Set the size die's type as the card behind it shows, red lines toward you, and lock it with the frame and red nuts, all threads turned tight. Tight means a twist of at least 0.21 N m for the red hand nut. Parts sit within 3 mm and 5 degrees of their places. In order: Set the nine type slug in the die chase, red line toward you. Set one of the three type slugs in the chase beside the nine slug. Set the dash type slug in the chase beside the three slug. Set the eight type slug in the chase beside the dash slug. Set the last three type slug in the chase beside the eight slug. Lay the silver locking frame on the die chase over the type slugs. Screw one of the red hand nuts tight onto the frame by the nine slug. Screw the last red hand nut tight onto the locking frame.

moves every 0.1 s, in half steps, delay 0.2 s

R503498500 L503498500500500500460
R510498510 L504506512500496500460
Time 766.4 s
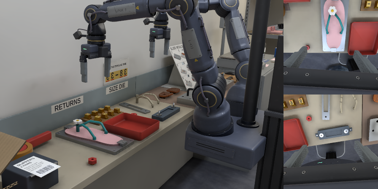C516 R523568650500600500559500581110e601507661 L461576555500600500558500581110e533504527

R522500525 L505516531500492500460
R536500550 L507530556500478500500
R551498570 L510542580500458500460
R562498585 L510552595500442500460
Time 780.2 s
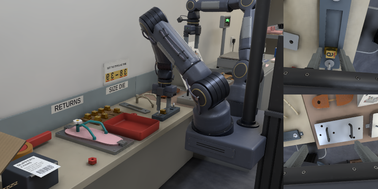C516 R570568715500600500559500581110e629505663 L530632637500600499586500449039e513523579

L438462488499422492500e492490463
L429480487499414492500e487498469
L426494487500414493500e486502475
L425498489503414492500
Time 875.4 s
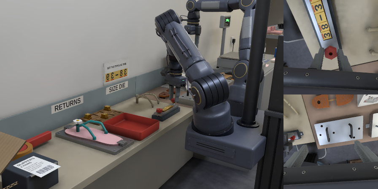C516 R570568715500600500559500581110e629505663 L545626662500600500438500579031e528526598

L500506497
L500506497
L500504497
L500502497
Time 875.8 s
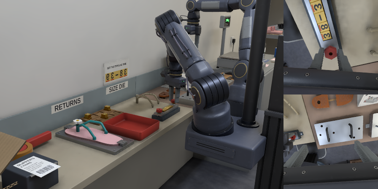C516 R570568715500600500559500581110e629505663 L545628662500600500438500579031e528527598

L500500497
hold
hold
L500502497500544500500
L500502497500588500500e468522500
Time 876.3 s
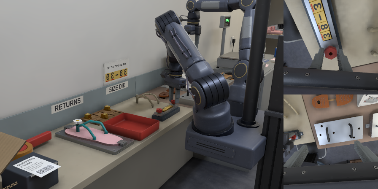C516 R570568715500600500559500581110e629505663 L545628662500600500438500579031e528527598

L500502497500608500500
L500502497500612500500
L500502497500610500500e470528498
L500502497500610500500
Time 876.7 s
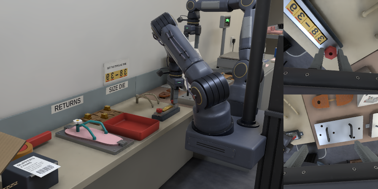C516 R570568715500600500559500581110e629504664 L545629662500600500493500600031e522531598

L500502497500610500500
L500502497500612500500e471530499
L500502497500610500500
L500502497500610500500
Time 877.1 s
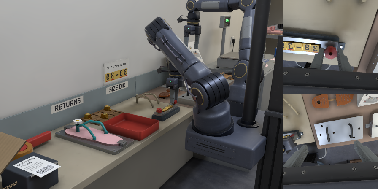C516 R570568715500600500559500581110e629505663 L545629662500600500558500581031e518535598

L500502497500614500500e476530500
L500502497500610500500
L500502497500610500500
L500500497500614500500e480530501
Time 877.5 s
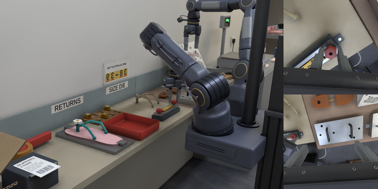C516 R570568715500600500559500581110e629505663 L545629662500600500599500516031e513540597

L500500497500612500500
L500500497500612500500
L500500497500610500500e484528501
L500500497500610500500
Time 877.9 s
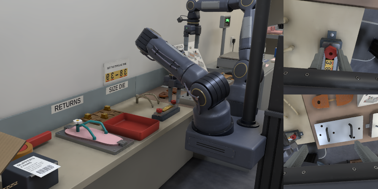C516 R570568715500600500559500581110e629505663 L545629662500600500575500434031e509546597

L500500497500610500500
L500502497500612500500e488524499
L500502497500612500500
L500502497500610500500e489528502
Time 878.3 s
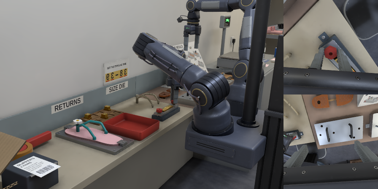C516 R570568715500600500559500581110e629504663 L546629662500600500506500400031e506551597

L500500497500612500500
L500500497500610500500
L500500497500610500500e493524503
L500500497500610500500
